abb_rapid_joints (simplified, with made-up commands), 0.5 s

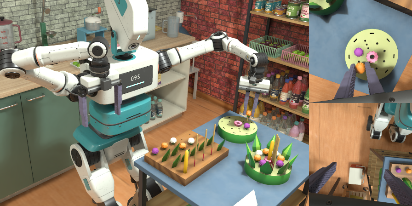R joints -12 124 49 116 -44 100 -131, 303 -277 1107, 0 0 -100, 0 100 0, 128. L joints 128 63 -125 88 -73 91 -37, 464 420 955, -1 -1 -100, -84 -54 2, 25. Torso joints 293. Base. Camera 1262 -897 1752, -66 60 -46, 66 75 3
T_ROB_R: MoveAbsJ [-11.8,124.2,48.7,116.2,-44.4,100.4,-130.9], v10, fine, tool0;
T_ROB_R: g_MoveTo 128.0;
T_ROB_L: MoveAbsJ [128.2,63.1,-124.8,88.5,-72.8,91.0,-36.7], v10, fine, tool0;
T_ROB_L: g_MoveTo 25.0;
Set_torso [292.7];
Set_base [0.0,0.0,0.0];

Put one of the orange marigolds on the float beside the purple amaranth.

T_ROB_R: MoveAbsJ [-11.9,124.2,48.7,116.2,-44.5,100.4,-130.9], v10, fine, tool0;
T_ROB_L: MoveAbsJ [125.1,63.8,-122.1,88.9,-75.5,90.5,-36.3], v30, fine, tool0;
T_ROB_L: g_MoveTo 24.7;
